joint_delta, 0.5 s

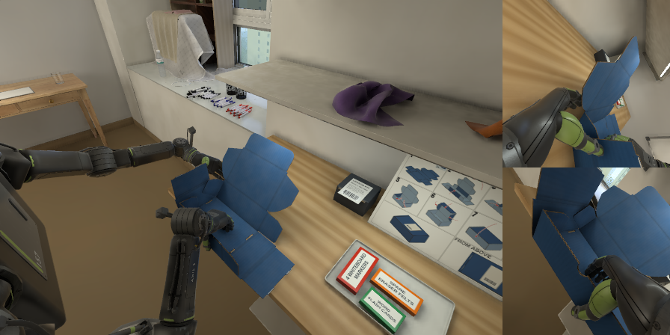R joints 23 13 -35 115 15 -88 14, 448 -46 887, 3 -3 -100, 89 46 1, 69, tips 15 5 125, 19 88 125, 3 88 125, -13 82 121, -27 85 109. L joints 50 28 -41 44 124 -69 13, 589 133 947, -34 -94 -6, -88 29 38, 89, tips 15 5 125, 21 -98 125, 4 -100 125, -13 -100 122, -28 -101 104. Torso joints 457. Base. Camera 229 -463 1518, 53 59 -61, 75 -66 1

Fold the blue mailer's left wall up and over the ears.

R502497496481508490496498t500500500i502498500m501498500r500500500 L422557491697515577530471t501478502i500510503m501504500r500505500l500504503 T499 B500500500
